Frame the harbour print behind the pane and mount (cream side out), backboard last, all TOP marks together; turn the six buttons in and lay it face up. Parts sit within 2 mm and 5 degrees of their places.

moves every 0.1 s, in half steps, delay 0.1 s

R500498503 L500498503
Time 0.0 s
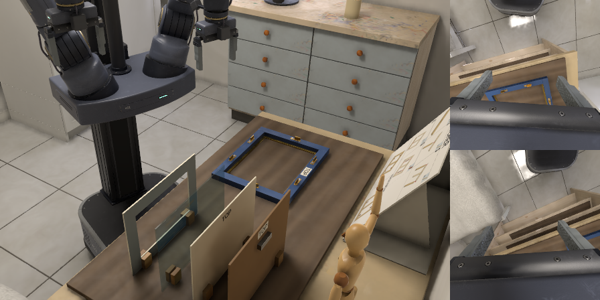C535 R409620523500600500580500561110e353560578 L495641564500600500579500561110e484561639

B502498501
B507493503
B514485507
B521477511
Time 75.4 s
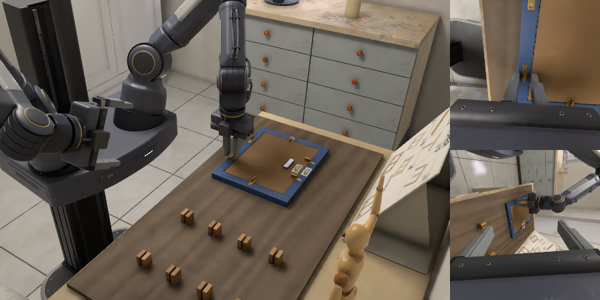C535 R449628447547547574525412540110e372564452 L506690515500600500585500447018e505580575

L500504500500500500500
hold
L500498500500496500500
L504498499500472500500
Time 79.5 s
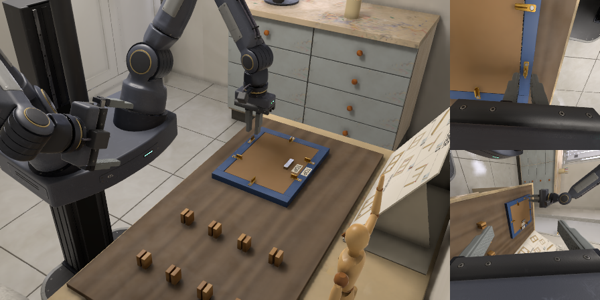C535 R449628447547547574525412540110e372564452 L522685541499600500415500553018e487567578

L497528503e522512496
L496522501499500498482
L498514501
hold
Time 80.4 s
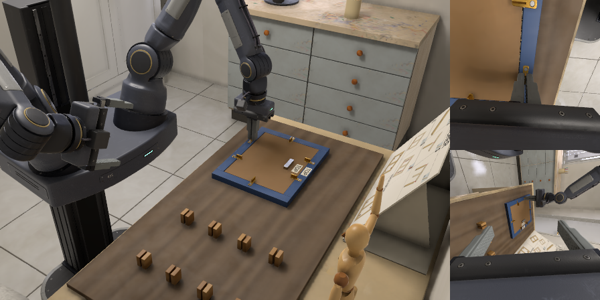C535 R449628447547547574525412540110e372564452 L522691541500600500415500553002e492570576

L505498496500556500500
L506498493500580500500
L507498489500594500500
L504498488500602500500
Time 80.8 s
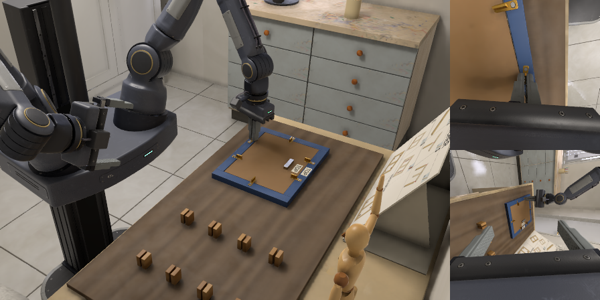C535 R449628447547547574525412540110e372564452 L523691540500600500439500580002e493571577

R501500504501500502460 L501498487500602500500
R517506511503506508460 L500498487500604500500e514514516
R538516522505512513460 L497498486500598500500
R563528537506520523500 L496498489498584501500
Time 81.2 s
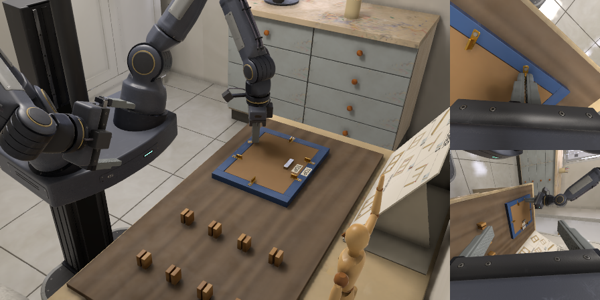C535 R450629448547548574528412539110e372564452 L524691537500600501510499599002e496573579

R583538546508528533500 L495498493498564501516
R594542553509532537460 L497498497500536500500
R600544557510534539460 L497494499500514500540
R603544558510536539460 L498476501500502500540
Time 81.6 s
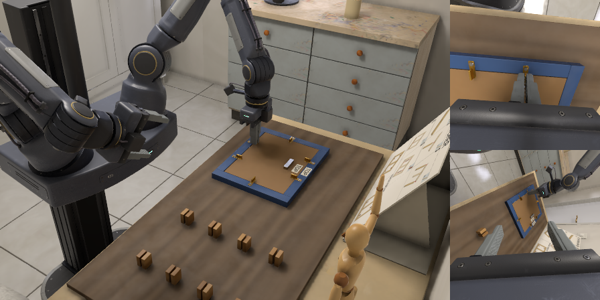C535 R467636456549554569552419527070e379565449 L524691535500600500554500584006e497574581

R599542555508536538500 L501456502498504501539
R597544556508534538500 L508444504498520505500
R600544557510534539500 L515440507499536509500
R599544555510536539500 L522436509499550513500
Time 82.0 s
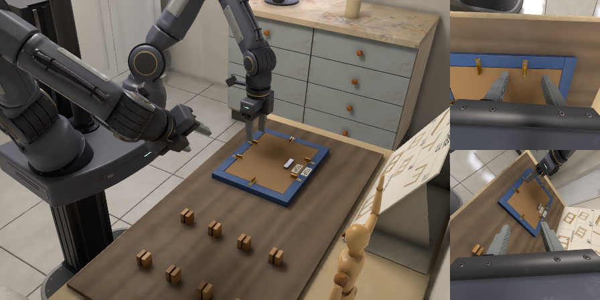C535 R488646468548564560577437505045e395567446 L524683536499600499560501580060e492572584

R600544557510536539500 L526428512497558516500
R597542556509534537500 L526428514497560516500
R598544558509534537500 L528426511497562514500
R598544558509536537500 L528426511497562514500e514512510
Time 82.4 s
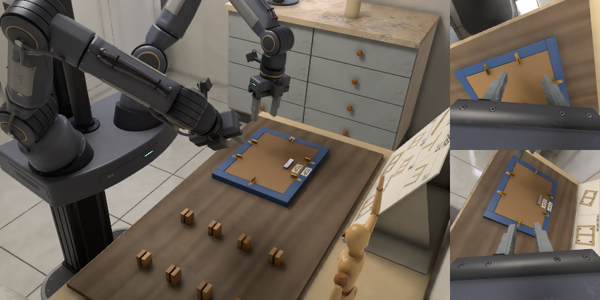C535 R510655480542572554590462480030e418572452 L530669538488599500586510550060e490571587

R597544556509536537500 L528424513497562516500
R590548554509532535500 L526426514497562516500
R582552555507526530500 L526426512497562516500
R564558551506518521500 L528426511497562514500
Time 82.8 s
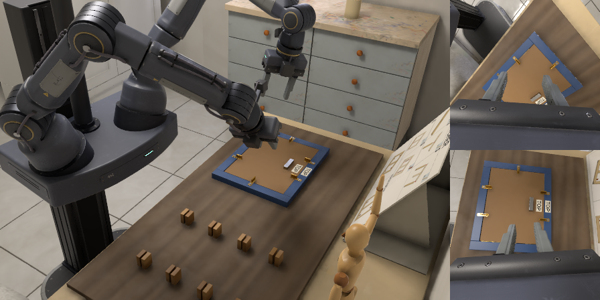C535 R530665492534579550589489456030e440582466 L536653540478598505597521507060e493573588

R544558543502512512500 L528430511497560514500
R530552536 L523436511499554513500
R518538525500502500500 L519448510500544511500
R507522512 L513460506498532507500
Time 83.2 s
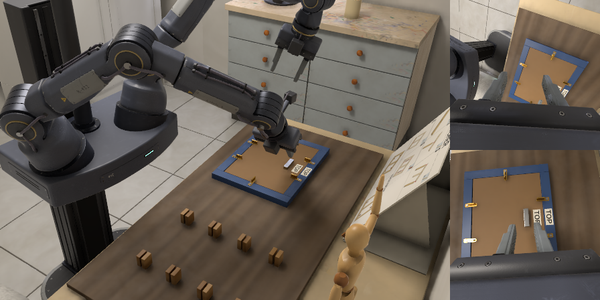C535 R542678502530582549585501447030e453596476 L543638543472595514589531465060e499577585

L508472504500522504500
L501488504501512502500
L498496501
hold
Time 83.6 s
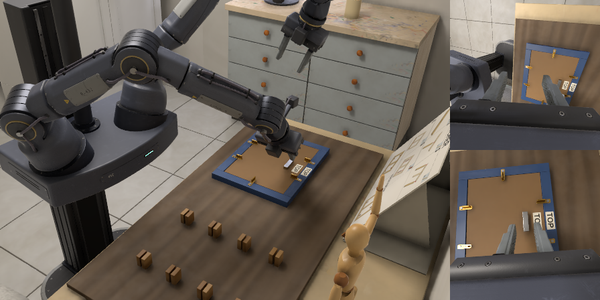C535 R543681504530582549585500447030e455598476 L545632544471594518580534450060e501578583

hold
hold
hold
R496496500
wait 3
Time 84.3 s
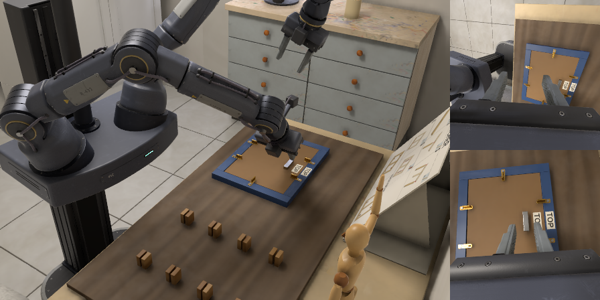C535 R543680504530582549585500447030e454598476 L545632544471594518580534450060e501578583

R502512506
R507526514
R510532520
R511532519
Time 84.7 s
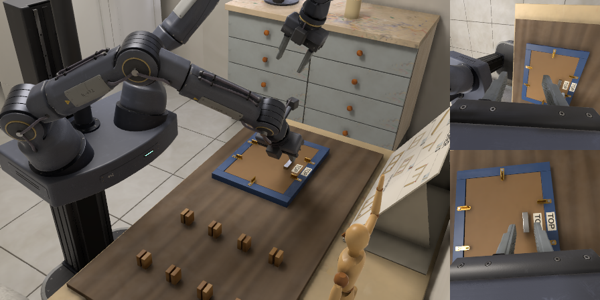C535 R544683505530582549585501447030e456600477 L545632544471594518580534450060e501578583

R511530517
R508526516500502500470
R503514509
hold
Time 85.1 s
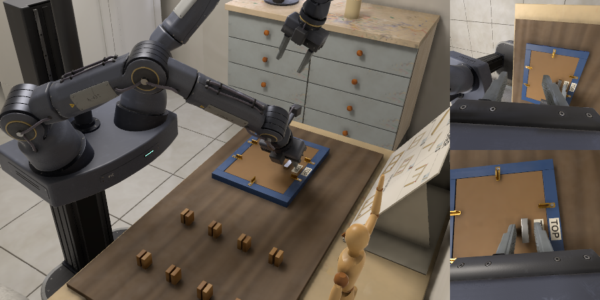C535 R547690509530582549585501447030e459606479 L545632544471594518580534450060e501578583

hold
hold
hold
R496498500499500498500
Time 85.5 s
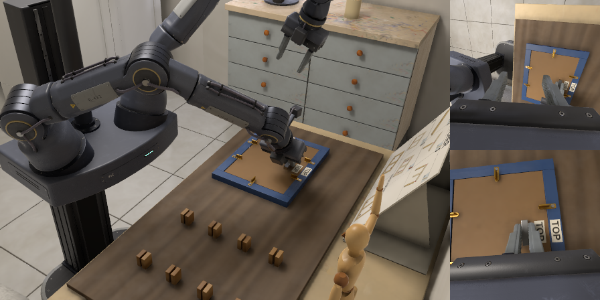C535 R547691510530582549585501447011e459606480 L545632544471594518580534450060e501578583

R496490501498500494500
R494482502494498489500
R493468505489498483500
R489454506487500475500
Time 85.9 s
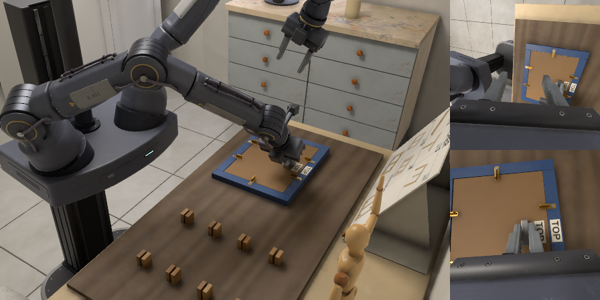C535 R547689510534582546585495447011e458604480 L545632544471594518580534450060e501578583

R482442509482500468500
R477436513479500465500
R472436517477500462500
R466436519476500458500
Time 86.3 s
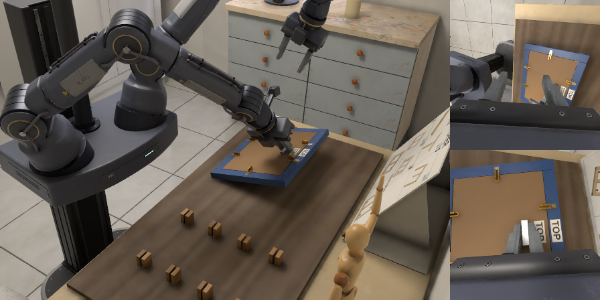C535 R543678512553578534580468449011e450589482 L545632544471594518580534450060e501578583

R461438521473500457500
R456440525473498457500 L495498498
R453446528474498458500 L485498482
R449452530474500458500 L473502463
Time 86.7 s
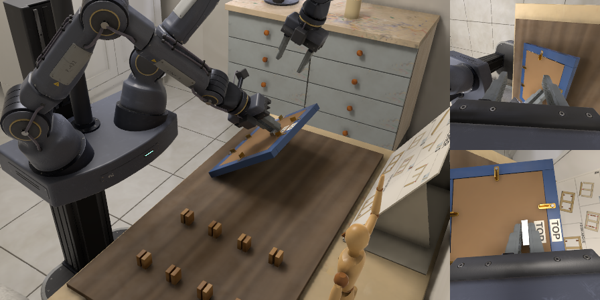C535 R535666517575563521565436459011e438576484 L545632544471594518580534450060e501578583

R449460530475500460500 L460504442
R451466529478500463500 L450504427
R456474525481500466500 L446504422e510504475
R460480523483500472500 L447506426
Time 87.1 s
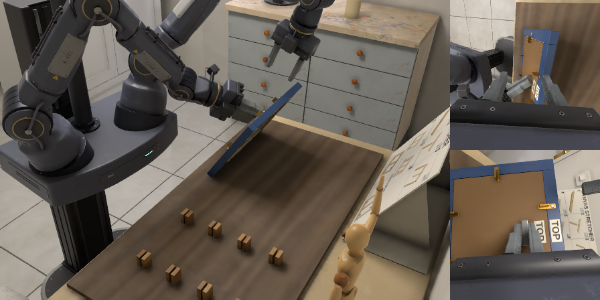C535 R525658523590542511543414473011e432571490 L537633531471594518580534450060e501578579

R468484518487500477500 L456506439
R477488513489500483500 L468502459
R488492507 L482500479
R494494502499500496500 L493498492
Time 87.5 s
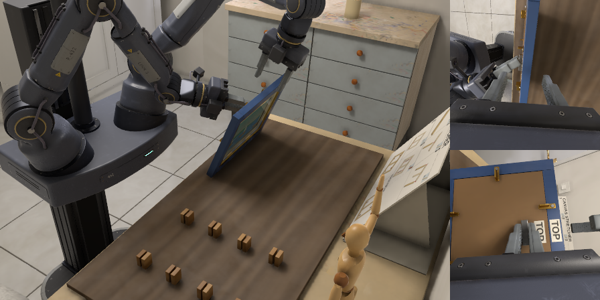C535 R519656527595529508530406482011e432572497 L529635519471594519580534450060e503578574

hold
hold
hold
L491516503
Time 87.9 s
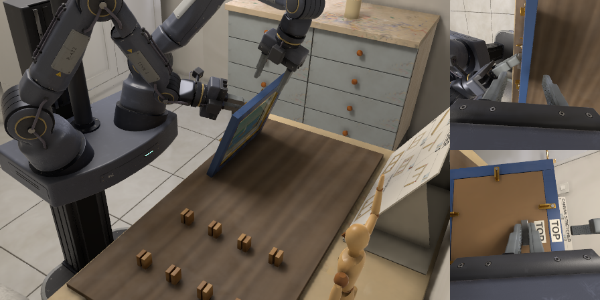C535 R519656527595529508530406482011e432572498 L529635519471594518580534450060e503578574

L486534507
L483546511
L482548509500500500485
L484544508
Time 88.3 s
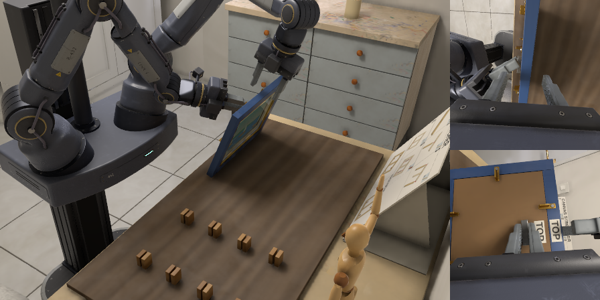C535 R519656527595529508530406482011e432572498 L526642520471594518580534450060e503578576

L485536506
L489520504
hold
hold
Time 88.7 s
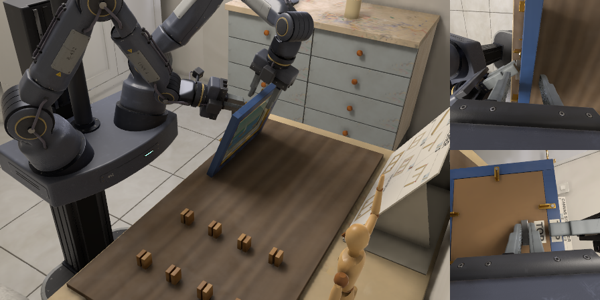C535 R519656527595529508530406482011e432572498 L524649522471594518580534450044e503578577

L498498501500500500460
L498498501500500500460
L497498499500500500469
hold
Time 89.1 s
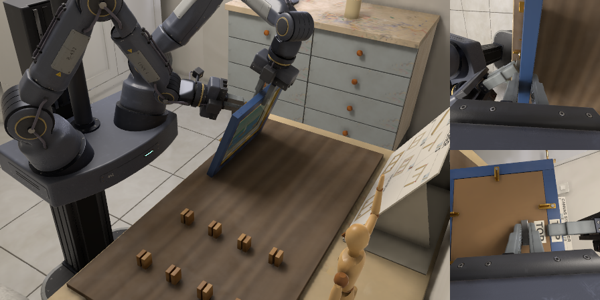C535 R519656527595529508530406482011e432572498 L524649522471594518580535450018e503578577

R498496501499500498519
hold
hold
R496496501 L496498500
hold
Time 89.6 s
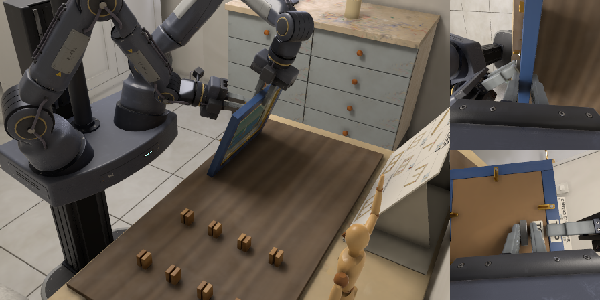C535 R519656527596528508529406482024e432572498 L524649522471594518579534450018e503578577

hold
R493500498
R475494496
R455488493500500500540e472482500
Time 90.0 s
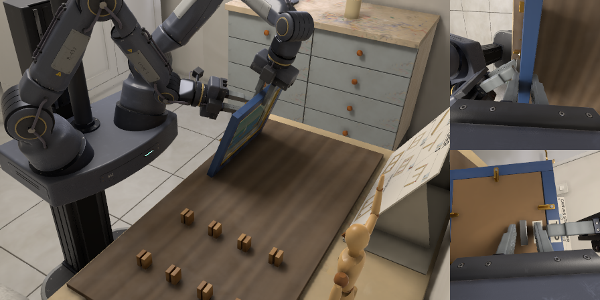C535 R519656527596528508529406482030e432572498 L524649522471594518579534450018e503578577

R442482483500500500540e462474490
R441480466500500500540e461474476 L496496500499500498500
R442480442500500500540 L492484501495500493500
R441482422500500500540 L494470500490500485500
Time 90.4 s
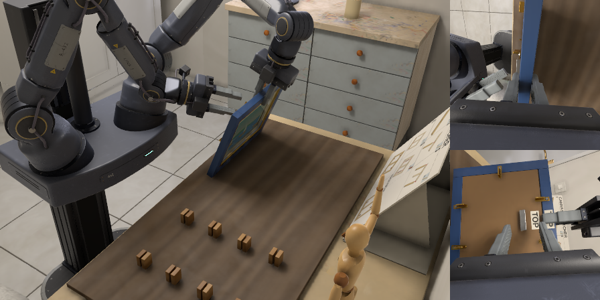C535 R509653523596528508529406482054e424567496 L524649522471594518580534450018e502578578

R441480411500500500540 L506464493485500476500
R441480411500500500540 L522466485486500473500
R443480410 L535476479483500472500
R446482418e434484441 L537484473483500472500
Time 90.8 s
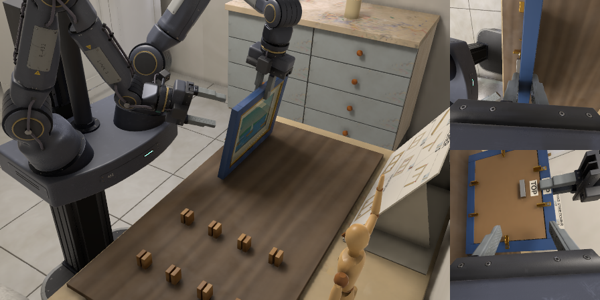C535 R496649506596528508529406482089e414562481 L526644520487599508584515447018e494573582

R453486432e441490456 L538492475483500470500
R467490452 L534496477481500471500
R482494475 L533502479481500471500
L529504481483500470500
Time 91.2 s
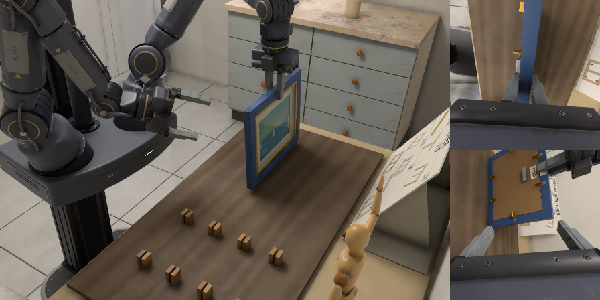C535 R487646491596528508529406482110e401559470 L535643515509599494584489447018e489570584

L527508481483500470500
L526510484480500469500
L520514486481500471500
L517516487483500472500
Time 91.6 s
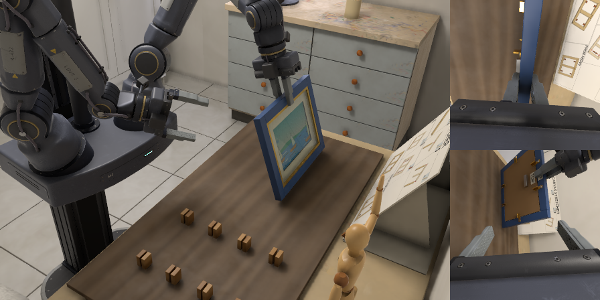C535 R487646490595529508530406482110e400559470 L542646511531593481579463450018e485567586

L510518492488500479500
L502518495490500485500
L497518499492500490500
L497516499495500491500e505504502
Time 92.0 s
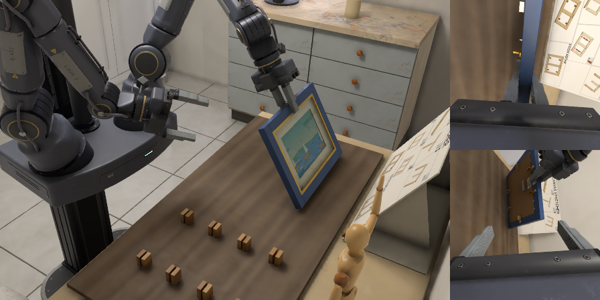C535 R487646490596528508530406482110e400559470 L545651509545585472572447455018e483566586

L496508501
hold
hold
hold
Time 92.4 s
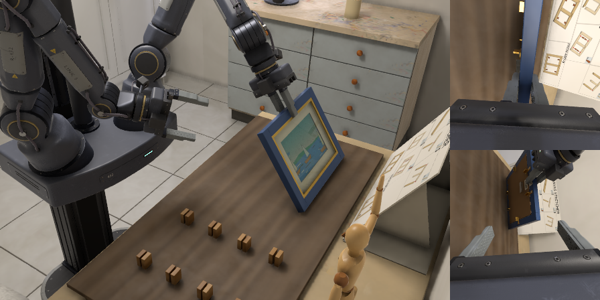C535 R487646490596528508529406482110e400559470 L544654509548582470570443456018e483567586

L496496501501500502500
hold
hold
hold
L496494501
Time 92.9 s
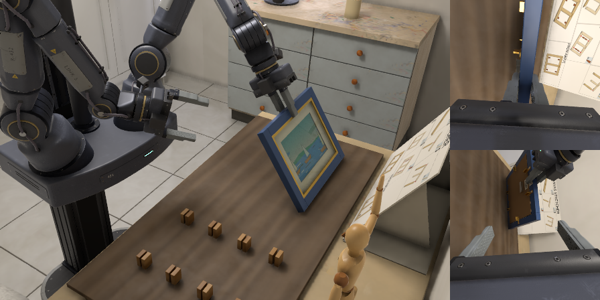C535 R487646490596528508529406482110e400559470 L544654509548583470570444456018e483567587

hold
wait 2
L496496500500500500500
L497498499499500498540
L497498499499500498540
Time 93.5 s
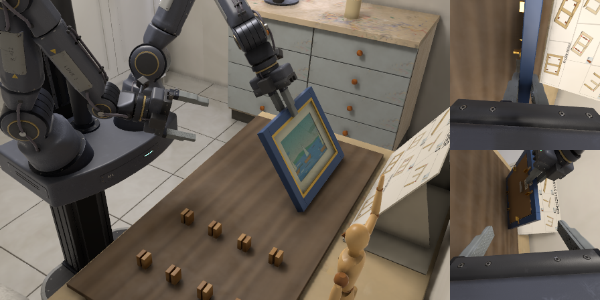C535 R487646490596528508529406482110e400559470 L544654509547583470570444456018e483567587

L497498499500500500540
L499498498500500500540
L498498501499500498540
L498498501499500498540
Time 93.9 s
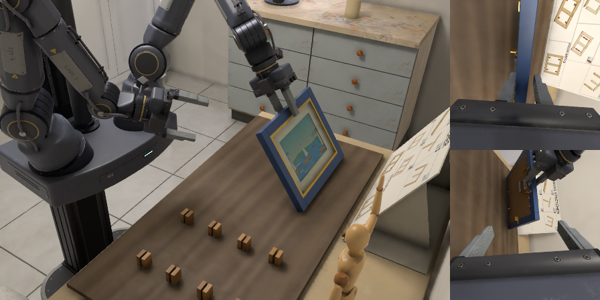C535 R487646490596528508529406482110e400559470 L544654509547583470570444456035e484567586

L498498501500500500540
hold
hold
hold
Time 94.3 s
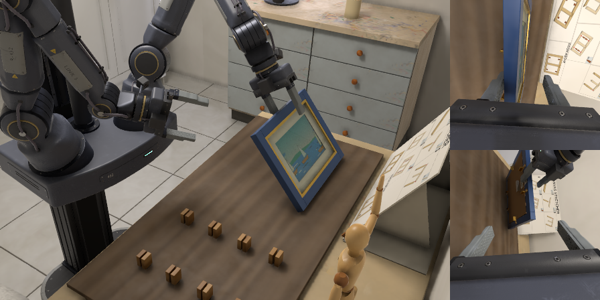C535 R487646490596528508529406482110e400559470 L544654509547583470570444456070e483567586

hold
hold
L489506506499500498500
L476522515499500496500
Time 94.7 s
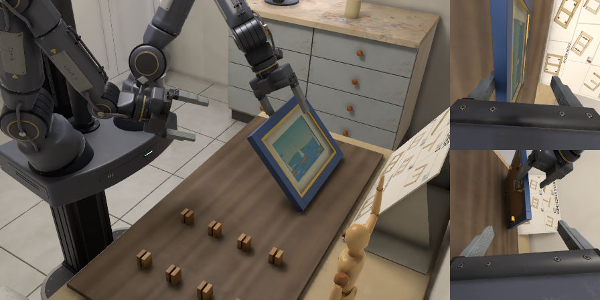C535 R487646490596528508529406482110e400559470 L544654509547583470570444456090e483567586

L463536522
L456548525
L454554526
L458556524
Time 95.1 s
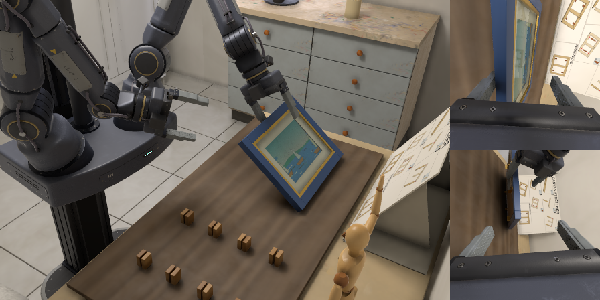C535 R487646490596528508529406482110e400559470 L538661513549582469569442456090e481566587

L463556522
L469554520
L476548515
L483538511
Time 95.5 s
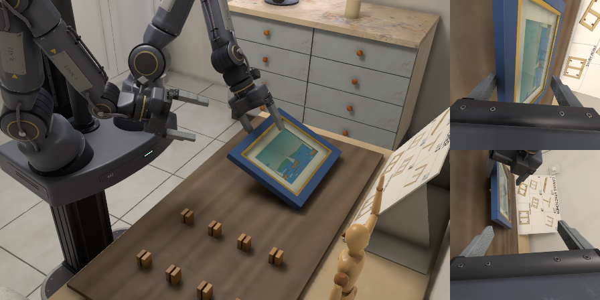C535 R487646490596528508529406482110e400559470 L530673518549582469569442456090e485567585

L488530507
L491526503
L492526503
L492528503
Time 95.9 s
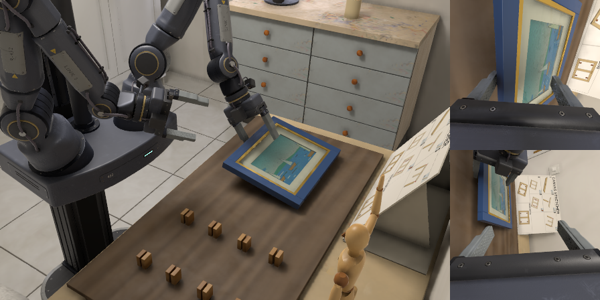C535 R487646490596528508529406482110e400559470 L528681519549582469569443456090e492572585

L492526503
L491522505
L488514507
L482506509
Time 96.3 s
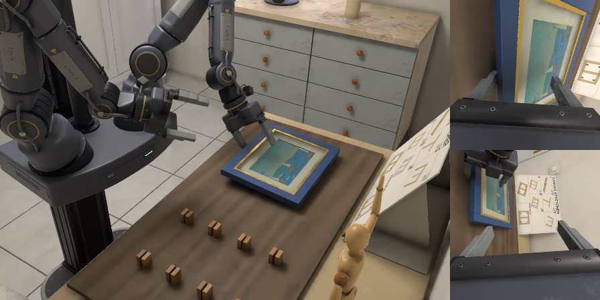C535 R487646490596528508530406482110e400559470 L527687520549582469569442456090e499577585

L481492511500500500520
L479478512
L482458520501500502500
L485434533503500503500
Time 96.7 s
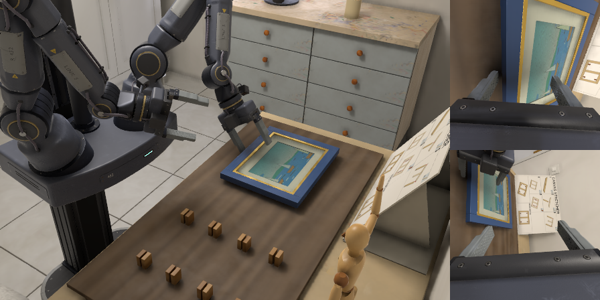C535 R487646490596528508529406482110e400559470 L523686522549582469569442456090e496575586

R497498499 L491432540504500505500
L502450535504500505500
L514468531502500506500
L516476532503500508500
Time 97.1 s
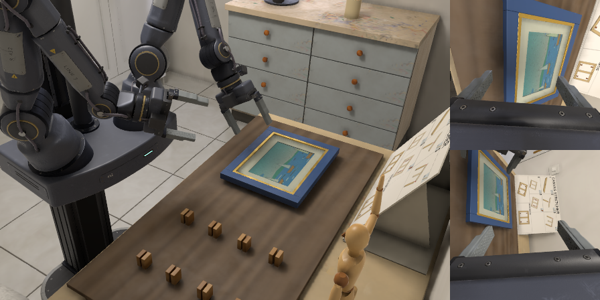C535 R487646490596528508529406482110e400559470 L522674529546584471571445455110e473563588

L515474535505500507500
L513476536505500507500
L516476539505500507500
L519476540505500507500
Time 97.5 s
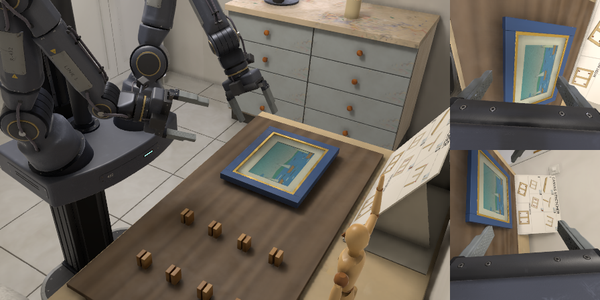C535 R487646490596528508529406482110e400559470 L526669537542587474574450454110e463560589

L517476541505502507500
L522470549505502509500
L532460565509500512500
L533458567509500512500
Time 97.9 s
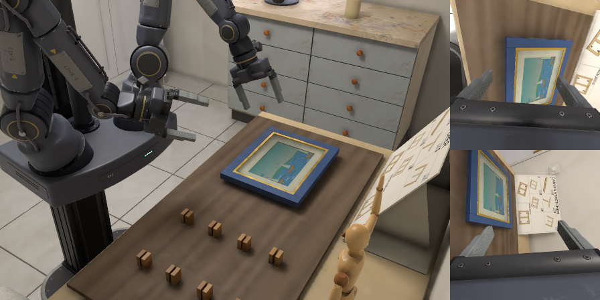C535 R487646490596528508529406482110e400559470 L531664546537590477576456452110e458559589

L525466557506500511500
L516478537
hold
hold
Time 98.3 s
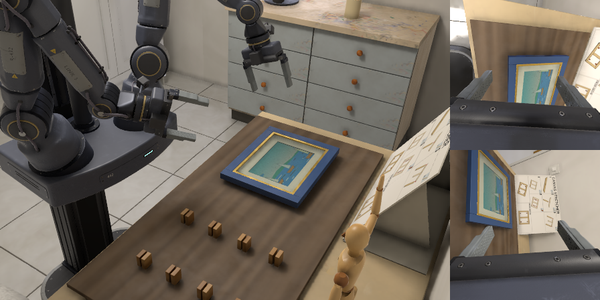C535 R487646490596528508529406482110e400559470 L537657557531593480579464451110e456559589

hold
L498498501
hold
hold
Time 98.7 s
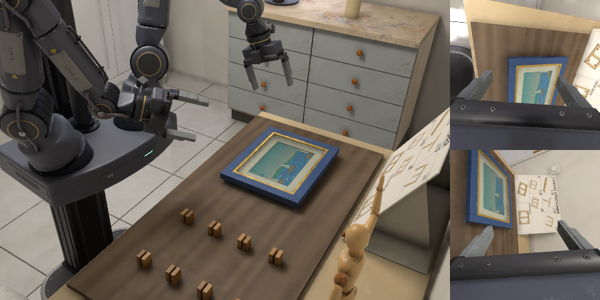C535 R487646490596528508529406482110e400559470 L537656558531593480579464451110e456559589

hold
hold
hold
hold
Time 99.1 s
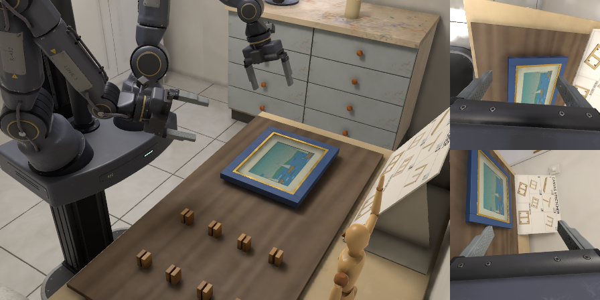C535 R487646490596528508529406482110e400559470 L537656558531593481579464451110e456559589

hold
hold
hold
hold
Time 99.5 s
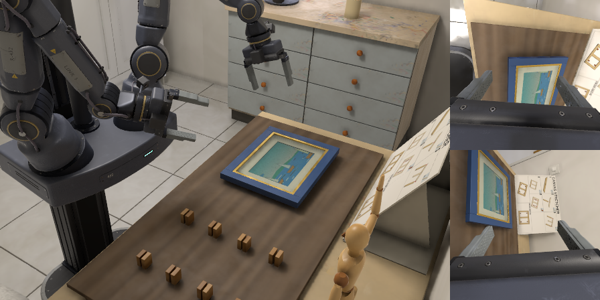C535 R487646490596528508529406482110e400559470 L537656558531593481579464451110e456559589

done
